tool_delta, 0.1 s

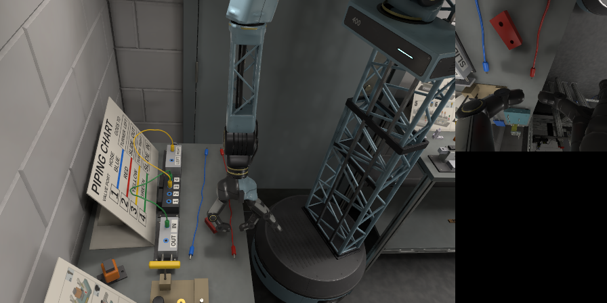R 100 863 580, 5 90 -42, 99 2 15, 23, tips 0 -24 158, 30 124 157, 0 22 160, -30 124 157. Camera 955, 6 68 73, 100 -9 0

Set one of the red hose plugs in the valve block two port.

R498502534504491511501t500500500i500500500m500500500r500500500
